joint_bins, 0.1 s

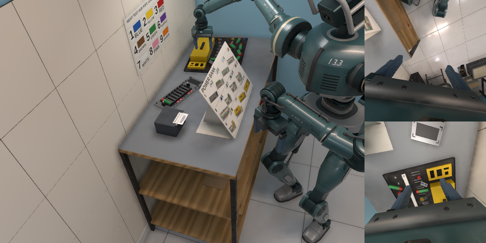R joints 25 118 -68 73 130 -64 88, 175 -727 162, -1 -1 -100, 69 -73 0, 73. L joints 87 26 -75 106 91 -104 79, 413 69 222, 0 0 -100, 0 100 0, 110. Torso joints 415. Base. Camera 973 614 1044, -29 -67 -68, -86 50 -13

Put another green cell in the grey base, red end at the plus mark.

128 128 128 128 128 128 128 169 128 128 128 128 128 128 128 255 128 119 120 118
